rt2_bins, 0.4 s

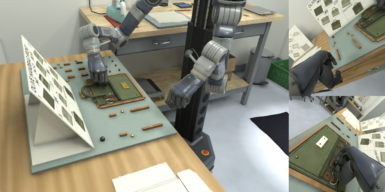R 480 -124 24, 0 -1 -100, 35 94 -1, 2, tips 13 36 106, 21 61 108, 6 45 70, -10 41 62, -22 41 56. L 418 272 75, 0 0 -100, -97 26 0, 10, tips 18 -29 107, 17 -65 108, 7 -43 74, -10 -40 66, -21 -39 60. Base. Camera 1077 735 640, -60 -58 -55, -72 70 4

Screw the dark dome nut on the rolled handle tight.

0 128 128 128 128 128 128 247 128 119 131 125 138 131 128 128 128 128 128 128 128 128 128 128 128 128 128 128 128 227 128 128 128 128 128 128 128 128 128 128 128 128 128 128 128 128 128 128
